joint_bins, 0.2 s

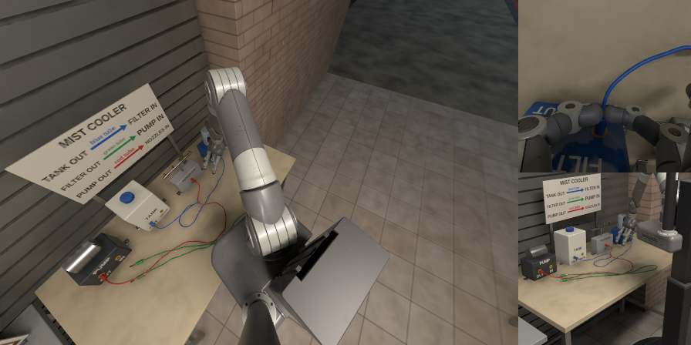R joints 23 55 7 94 -7 28 -138, 647 -162 49, 14 5 -99, -36 93 0, 0, tips 0 -14 158, 30 106 170, 0 8 160, -30 106 170. Torso joints 882. Base. Camera -8 109 917, 39 -37 -85, -68 -73 0

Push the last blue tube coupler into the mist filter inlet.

129 125 128 134 128 125 129 32 128 119 130 128 135 123 128 141 132 128 136 121 128 128 128 128
